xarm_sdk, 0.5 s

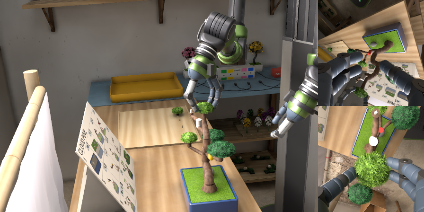R 503 175 327, 0 1 -100, -99 -14 0, 42, tips 0 -28 144, 12 30 146, -12 32 146. L 399 382 305, 3 -64 -77, 79 48 -38, 26, tips 0 22 145, 12 -21 147, -12 -21 146. Base. Camera 1070 1118 734, -38 -86 -34, -90 43 -6
right.set_servo_cartesian([502.7, 175.2, 326.7, 180.0, 0.6, -81.8])
right.set_gripper_position(284)
right.move_thumb(0.0, -28.3, 143.7)
right.move_index(11.5, 29.9, 146.1)
right.move_middle(-11.5, 31.8, 146.4)
left.set_servo_cartesian([398.7, 382.1, 304.8, -153.8, 31.3, 135.7])
left.set_gripper_position(173)
left.move_thumb(0.0, 21.8, 145.5)
left.move_index(11.5, -20.9, 146.7)
left.move_middle(-11.5, -21.0, 146.2)
base.move(0.0, 0.0, 0.0)

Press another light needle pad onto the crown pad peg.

right.set_servo_cartesian([502.5, 175.1, 328.2, 180.2, 0.7, -81.8])
right.set_gripper_position(318)
right.move_thumb(0.0, -31.8, 144.1)
right.move_index(11.5, 33.0, 146.4)
right.move_middle(-11.5, 34.9, 146.7)
left.set_servo_cartesian([398.2, 381.8, 304.8, -153.9, 31.3, 135.7])
left.set_gripper_position(170)
left.move_thumb(0.0, 21.7, 145.5)
left.move_index(11.5, -20.8, 146.7)
left.move_middle(-11.5, -20.7, 146.1)
